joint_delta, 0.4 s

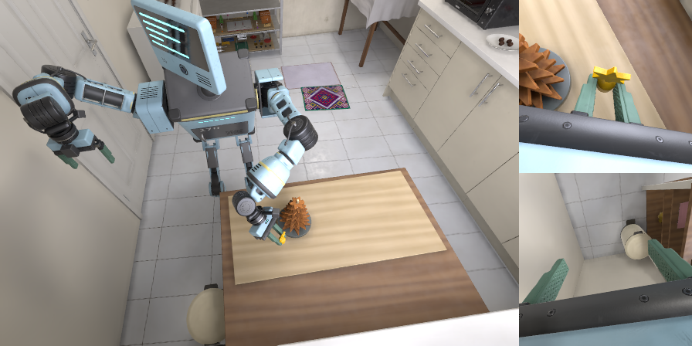R joints 28 126 27 101 130 -102 25, 392 -407 1152, 0 0 -100, 0 100 0, 110. L joints 136 12 -120 78 -108 86 120, 660 174 886, 41 53 -74, 79 -61 0, 23. Torso joints 344. Base. Camera 973 90 1769, -57 5 -82, 16 99 -5

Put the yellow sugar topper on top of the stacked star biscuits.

L578609514661466444394496 B500500500
